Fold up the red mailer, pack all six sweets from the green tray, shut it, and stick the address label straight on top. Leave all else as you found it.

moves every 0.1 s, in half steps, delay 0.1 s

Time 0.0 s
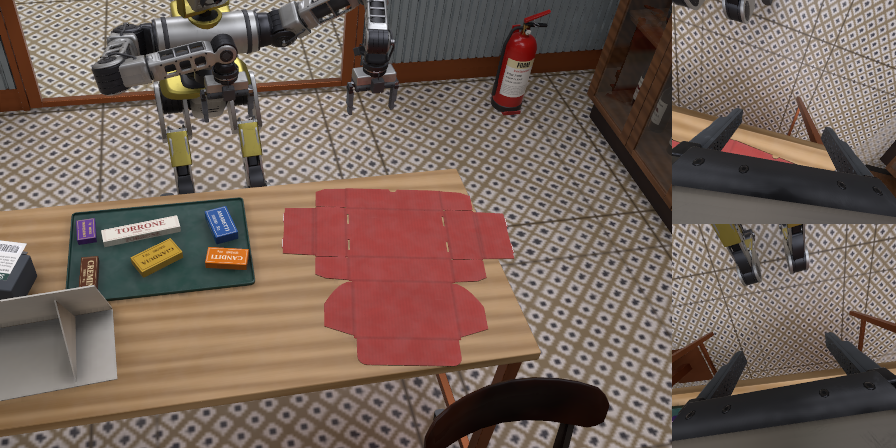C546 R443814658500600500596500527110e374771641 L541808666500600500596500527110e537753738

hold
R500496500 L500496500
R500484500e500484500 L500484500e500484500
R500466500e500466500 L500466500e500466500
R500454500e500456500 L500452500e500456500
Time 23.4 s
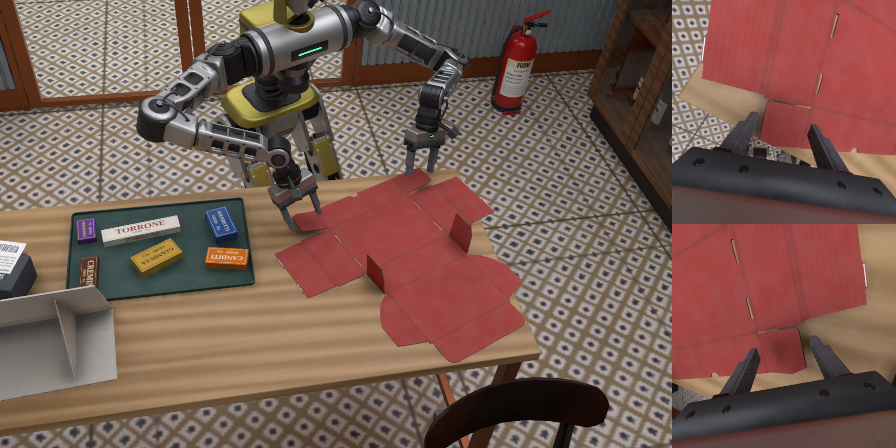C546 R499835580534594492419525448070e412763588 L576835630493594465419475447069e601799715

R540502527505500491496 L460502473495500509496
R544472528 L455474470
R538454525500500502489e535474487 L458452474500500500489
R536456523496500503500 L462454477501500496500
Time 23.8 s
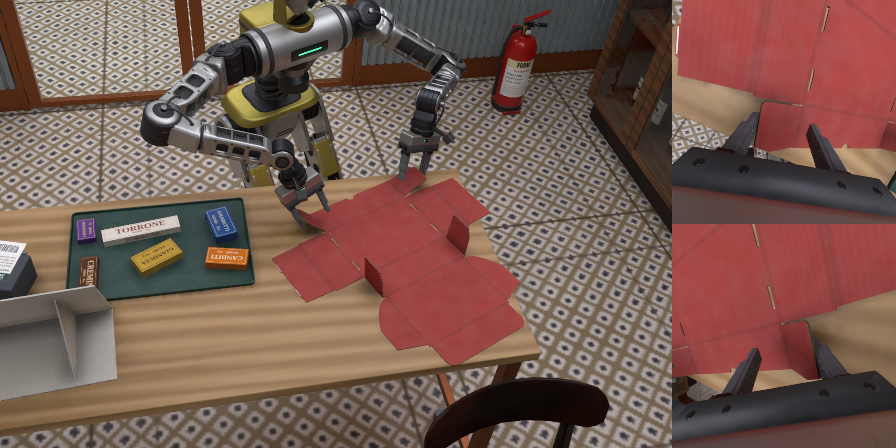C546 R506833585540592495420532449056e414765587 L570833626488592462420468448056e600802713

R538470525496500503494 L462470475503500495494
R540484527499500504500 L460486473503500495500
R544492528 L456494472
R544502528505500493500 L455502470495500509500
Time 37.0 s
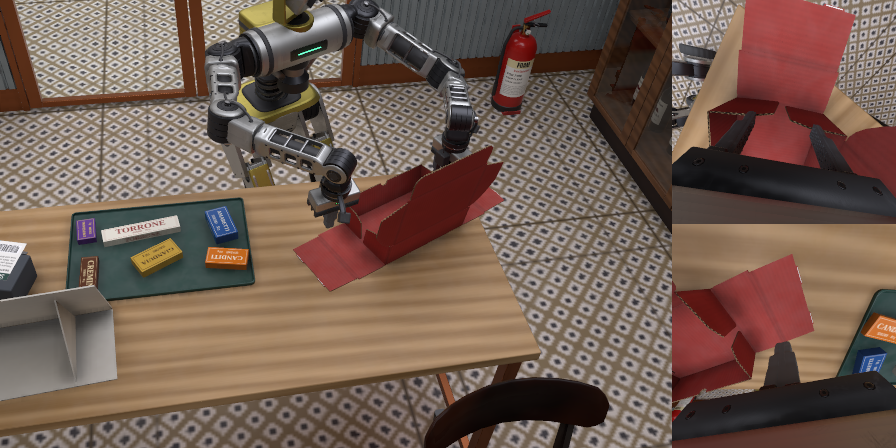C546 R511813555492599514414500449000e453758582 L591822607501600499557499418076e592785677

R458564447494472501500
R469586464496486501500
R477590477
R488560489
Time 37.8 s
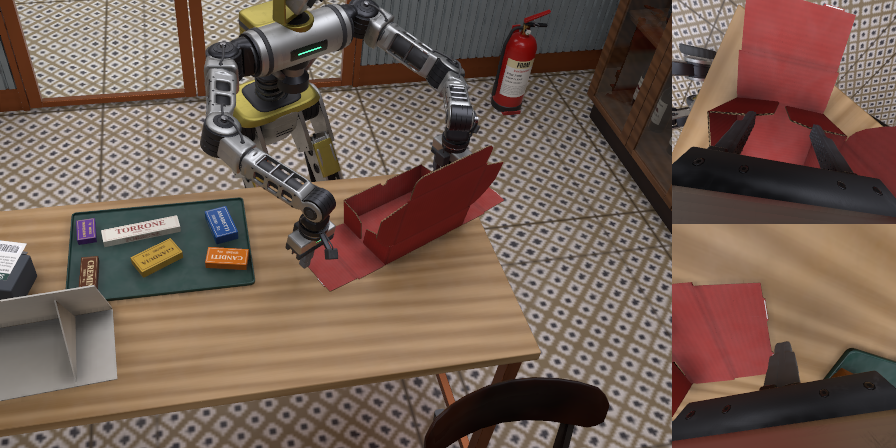C546 R499833543488599507429496430000e449767581 L591822607501600500557499418076e592785677

hold
R504502499
hold
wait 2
R501528504502502500500 L488534498502498502489
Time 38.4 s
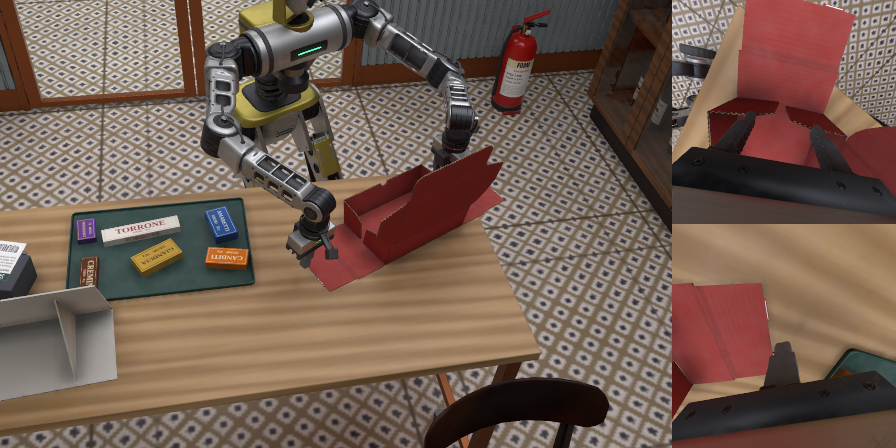C546 R500833543488599507429496430000e449767581 L591822607501600500557499418076e592785677

R499550508502504500500 L480534487502498502491
R499546506 L473530478500500502500
R502528502 L475530479
R513514506 L486528488
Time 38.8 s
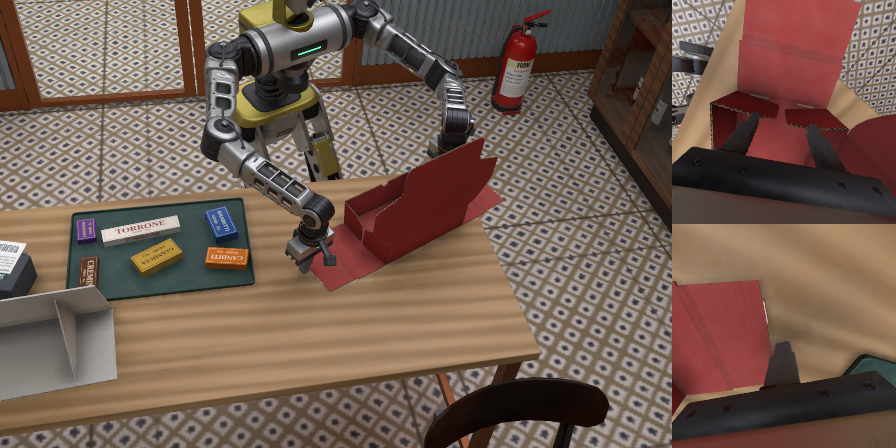C546 R499840544488599508427497431000e449771581 L587823605501600500557499418066e590785675

R520504511500500498500
R518498510496500484500
R509492505495500466500 L502522500
R508488503497502452500
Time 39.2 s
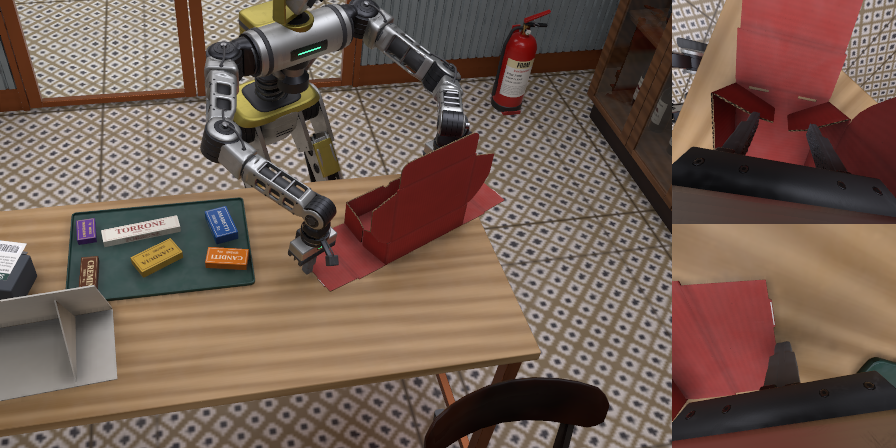C546 R501841546492599506427499432000e447771581 L585823603501600499557499418066e589786673

R509488505499504446500
R509488505502512441500
R511488507506520441500
R513490508510528444500
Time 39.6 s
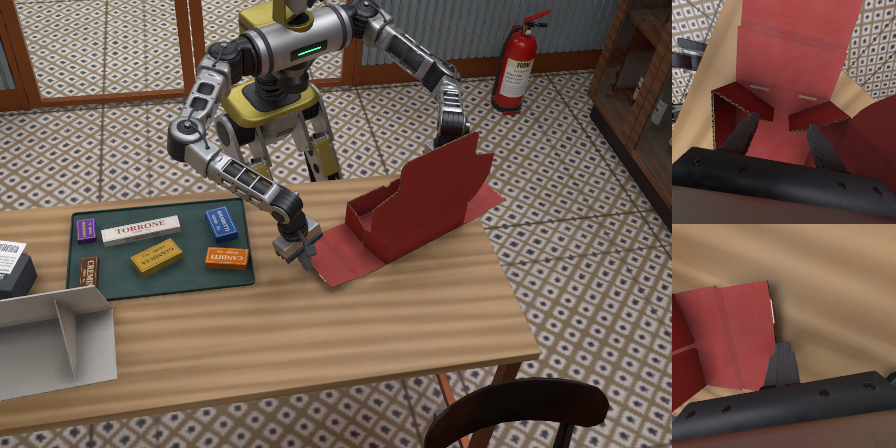C546 R502839546531595504428525435000e426773583 L585824603500600499557499418066e589786673

R518490514517528449500
R527488520526514458500
R536488525534498465500e504520501
R538484527533490473500
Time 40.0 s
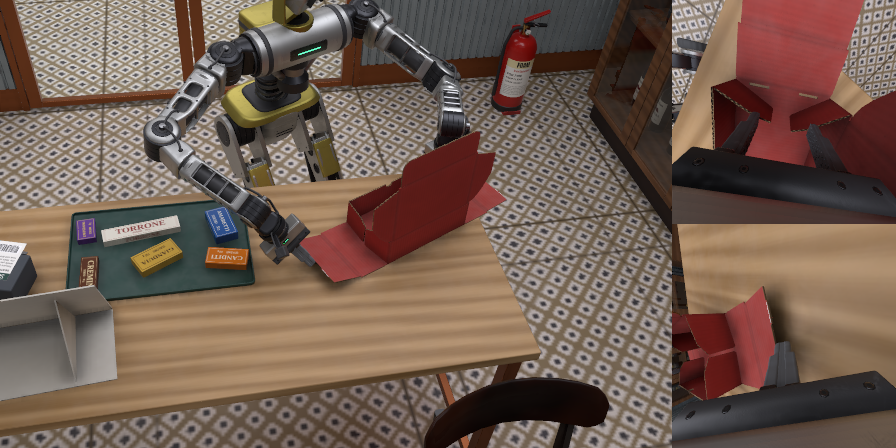C546 R505836548563577505434558453000e414778588 L586824603501600499557499418067e589786673

R533478522526490482500
R529472518519492489500
R524468515515492492500
R529472518509494493500
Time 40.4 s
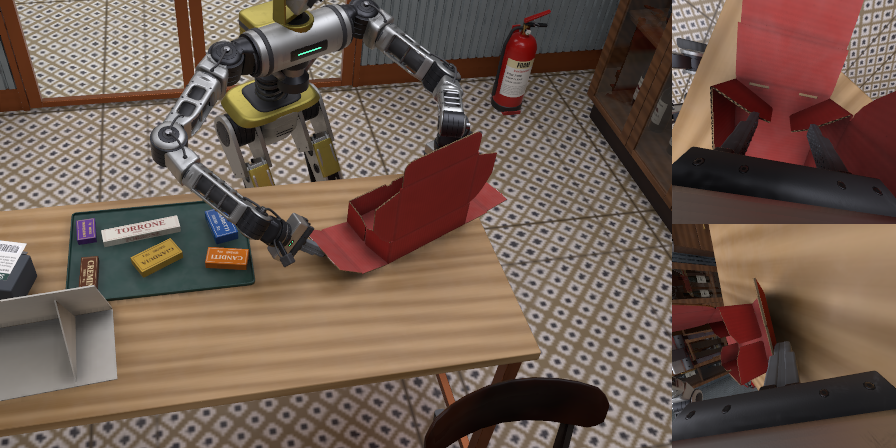C546 R511832553573565522445574461000e418781586 L586823603501600499557499418068e589786673

R533478520505498495520
R533480522503500495500
R529480518503500495530 L496522501
R531478520
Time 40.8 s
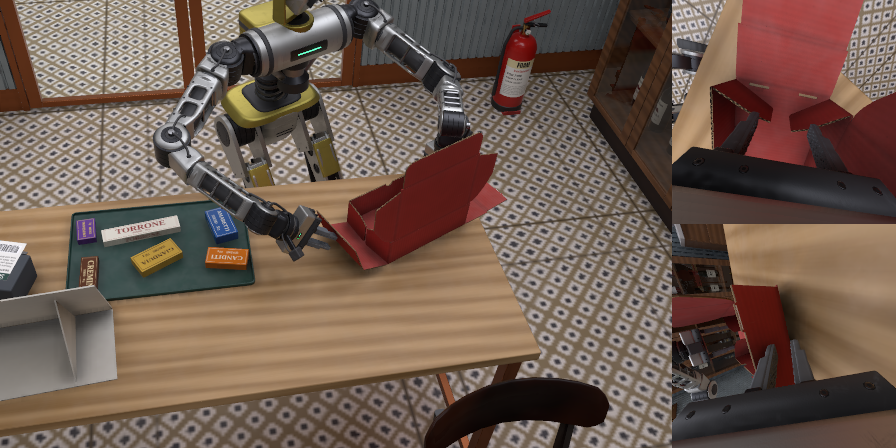C546 R516826556575560528450579464020e420780586 L586823603501600499557499418068e589786673

R536478523504498497517
R542484526502500498500
R549490534500500500500
R556496539495500509500
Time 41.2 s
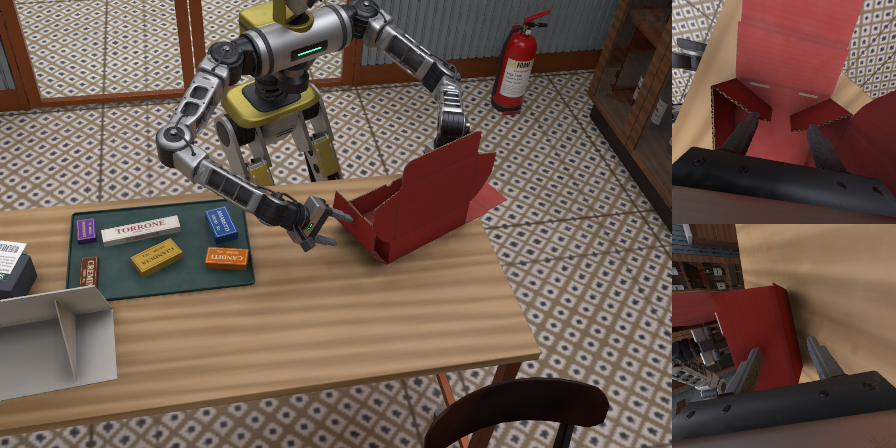C546 R524821562577557529452581466062e422779585 L586824603501600499557499418066e589786673

R558502542488500518500
R554510539480500527500
R547518534475498536495
R536524525468498547500
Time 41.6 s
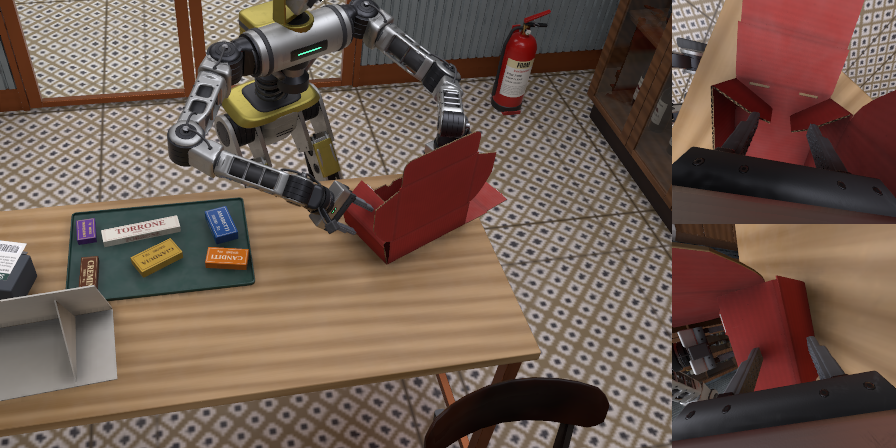C546 R536820570570568523443572460063e430775582 L586824603501600499557499418067e589786673

R524526515461500554496
R514528502455502555500e600432506
R509534493450504549492e601438516
R508540483451504539500e585464518
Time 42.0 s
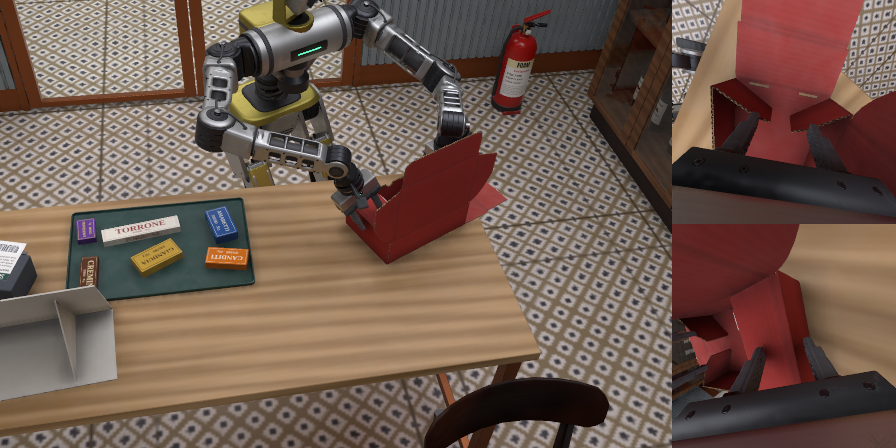C546 R541824574540592501424534445054e449761581 L586824603501600499557499418067e589786673

R505542475455504524494e567484517
R504540473465504507500
R505534475475502493500
R502522484
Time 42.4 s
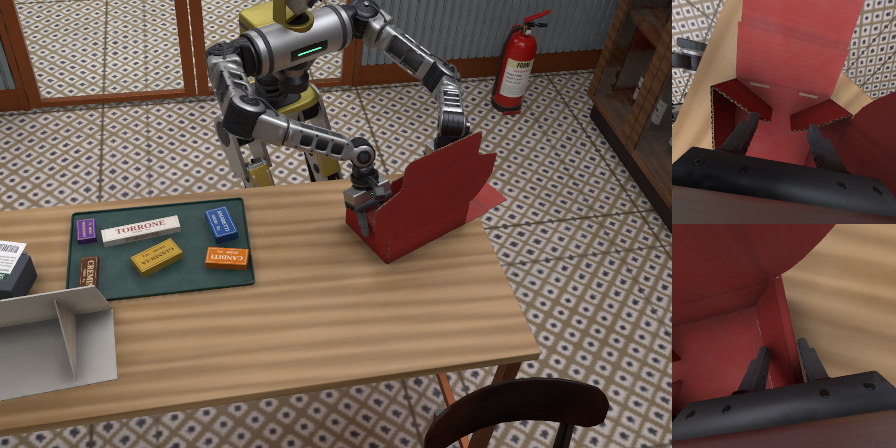C546 R543832570522593470419501442040e463756584 L586824603501600499557499418067e589786673

hold
R501504496500500500500
hold
R499502496498500502460
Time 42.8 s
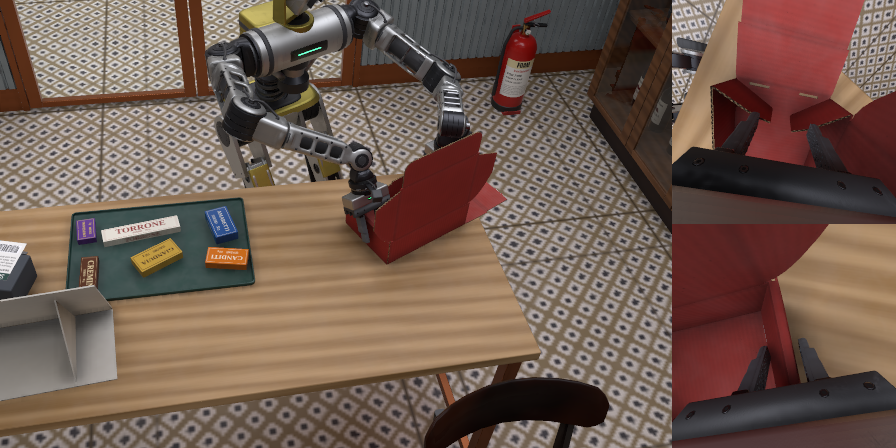C546 R543834568525590465419500442040e463757584 L586824603501600499557499418067e589786673

R501504490487500510500
R502504484480498515500
R504506487482498515500
R503506490486502512500
